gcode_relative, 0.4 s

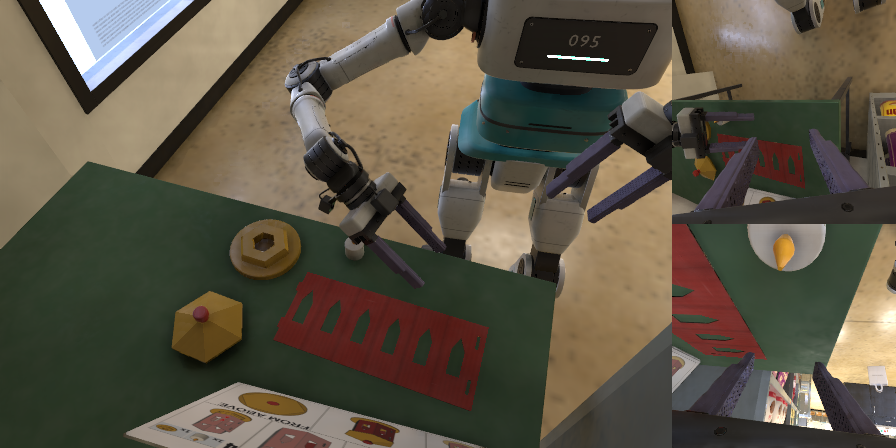R 474 -204 56, 27 74 -62, -94 34 0, 78. L 427 -1 214, 6 -46 -88, 9 88 -46, 67. Base. Camera 950 -211 755, -59 -20 -78, -23 97 -6

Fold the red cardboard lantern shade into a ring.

T1 G91 G1 X55.5 Y50.1 Z-29.7 A-5.6 B23.6 C-17.6 S64.0
T2 G91 G1 X-4.1 Y-2.1 Z-7.9 A-7.3 B-1.2 C-1.2 S54.0
